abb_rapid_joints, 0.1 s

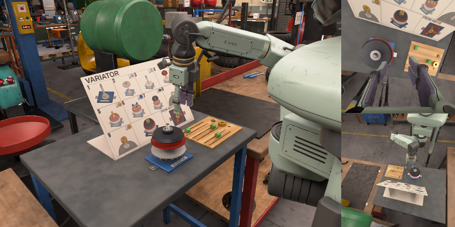R joints 62 115 -59 112 -65 105 36, 626 4 180, 17 -9 -98, 38 -91 14, 52. Torso joints 567. Camera 11 487 500, 74 -53 -41, -59 -81 -3
MoveAbsJ [61.9,115.3,-59.3,112.3,-64.9,105.0,36.3], vmax, fine, tool0;
g_MoveTo 52.2;
Set_torso [567.0];

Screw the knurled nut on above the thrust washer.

MoveAbsJ [68.8,110.6,-58.4,117.6,-72.0,104.7,25.2], vmax, fine, tool0;
